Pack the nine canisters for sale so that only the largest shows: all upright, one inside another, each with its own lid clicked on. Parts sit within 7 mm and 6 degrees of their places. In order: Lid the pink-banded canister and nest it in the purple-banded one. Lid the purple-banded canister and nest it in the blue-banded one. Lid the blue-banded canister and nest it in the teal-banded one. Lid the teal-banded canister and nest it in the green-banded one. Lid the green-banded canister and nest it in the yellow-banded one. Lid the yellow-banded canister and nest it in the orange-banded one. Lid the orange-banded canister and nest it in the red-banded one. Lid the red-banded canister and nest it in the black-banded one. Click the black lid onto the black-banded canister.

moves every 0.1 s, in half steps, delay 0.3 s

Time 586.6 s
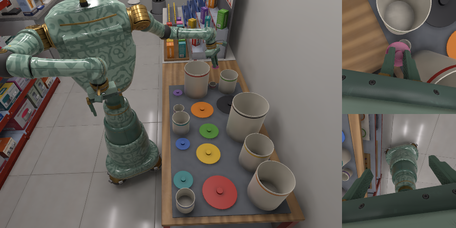C546 R426660413500600500408500462110e355592405 L567703555528594481443500418017e483653583

L494498466 B484508500
L496498466 B484508500
L496500466 B484508500
L496500464 B484508500
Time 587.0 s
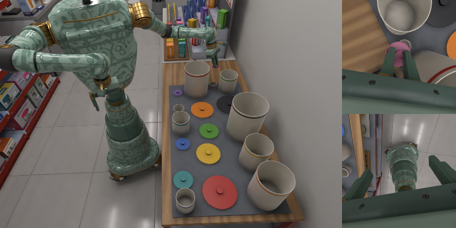C546 R426660420500600500408500462110e355592413 L568703554528594481443500418017e485655589

L496500466 B485508500
L497498469 B485508500
L498498467 B485508500
L497498469 B485508500
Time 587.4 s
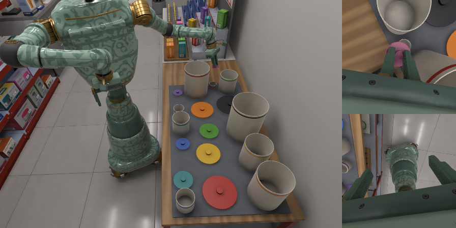C546 R427660428500600499408500462110e356592420 L567703555528594481443500418017e488655595

L495500468 B485508500
L497498469 B485507500
L497498469500500500500 B486507500
L497498470e509508486 B487507500
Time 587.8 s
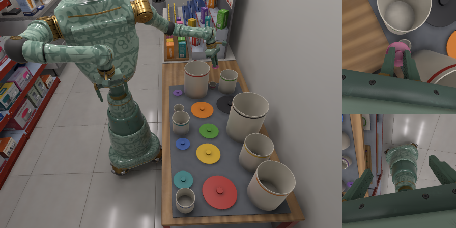C546 R428660435500600499408500462110e356592427 L568703555528594481443500418017e490655600

L497500470 B487507500
L496500472 B487507500
L496498474 B487507500
L498498475 B488506500
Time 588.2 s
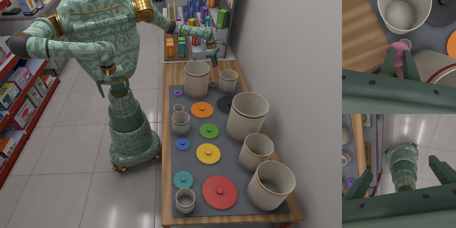C546 R428660442500600499408500462110e357592434 L567703555528594481443500418017e493656605

L498498473 B488506499
L498498475 B489506499
L497498477 B489506500
L497500477 B489505500
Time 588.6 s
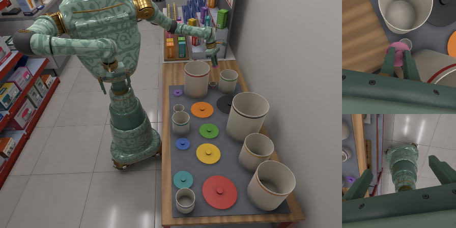C546 R429660448500600499408500462110e357592440 L568703555527594481443500418017e496657609

L497498479 B490505500
L496498481 B491505500
L498498481 B491504500
L498500481 B492504500
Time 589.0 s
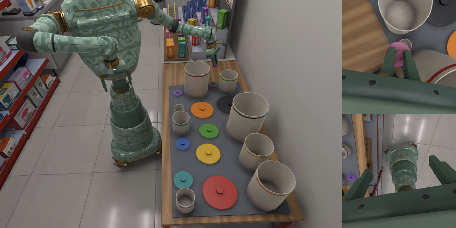C546 R429660453500600499408500462110e358592445 L568703555527594481443500418017e498657612

L498498483 B492504500
L497500485 B493504500
L499500487 B493503500
L499498487500500498500 B494503500
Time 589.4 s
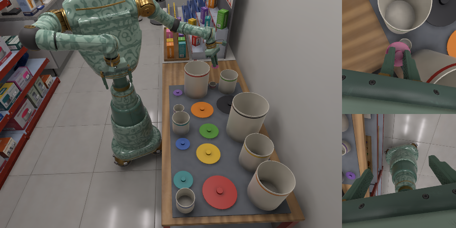C546 R429660457500600499408500462110e358592449 L567703555527594481443500418017e501657614

L499498487 B495503500
L498498489 B495503500
L498500491 B495502500
L497500493 B496502500
